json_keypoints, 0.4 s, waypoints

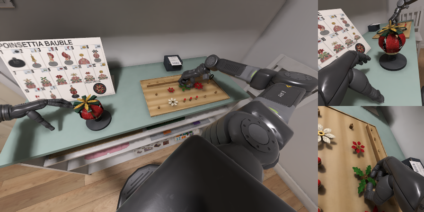R 359 -574 817, 0 1 -100, 90 44 0, 7, tips 18 29 106, 19 60 108, 6 44 73, -10 40 64, -22 39 58. L 562 84 861, -37 -39 -85, -31 91 -29, 96, tips 15 12 123, 21 -106 124, 4 -106 125, -13 -107 122, -28 -104 102. Base. Head -43 49. Camera 99 -55 1307, 40 -44 -80, -67 -74 7
{"right": {"points": [359.4, -574.1, 936.5, 347.1, -579.5, 816.5, 371.4, -567.5, 816.5], "thumb": [17.6, 29.5, 106.0], "index": [18.6, 59.6, 107.8], "middle": [6.1, 43.5, 72.8], "ring": [-10.1, 40.2, 64.4], "little": [-21.7, 39.1, 58.3]}, "left": {"points": [606.2, 131.1, 962.4, 544.6, 136.9, 844.3, 580.2, 31.6, 877.6], "thumb": [15.1, 12.0, 123.1], "index": [21.1, -105.7, 124.2], "middle": [4.0, -106.2, 125.3], "ring": [-12.5, -106.9, 121.5], "little": [-28.1, -104.4, 102.2]}, "base": [0.0, 0.0, 0.000], "head": [-0.742, 0.855]}

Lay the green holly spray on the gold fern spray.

{"right": {"points": [359.3, -574.4, 940.3, 349.2, -578.7, 820.3, 369.2, -568.8, 820.3], "thumb": [17.6, 32.2, 105.3], "index": [18.3, 55.5, 106.9], "middle": [6.2, 43.5, 68.0], "ring": [-10.1, 41.1, 60.7], "little": [-21.1, 40.1, 54.8]}, "left": {"points": [606.1, 131.2, 962.5, 544.5, 137.0, 844.5, 580.0, 31.7, 877.8]}, "base": [0.0, 0.1, 0.000]}
